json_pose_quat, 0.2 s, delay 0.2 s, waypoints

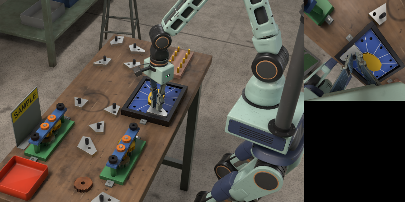R 366 169 56, 0 -1 -100, 95 -32 0, 12. Base. Camera -248 1374 1126, 37 -70 -62, -87 -49 3
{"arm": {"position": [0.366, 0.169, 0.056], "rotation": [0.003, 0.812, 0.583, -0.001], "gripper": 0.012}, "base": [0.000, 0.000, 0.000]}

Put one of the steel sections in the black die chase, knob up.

{"arm": {"position": [0.366, 0.169, 0.050], "rotation": [0.003, 0.813, 0.582, 0.000], "gripper": 0.020}}
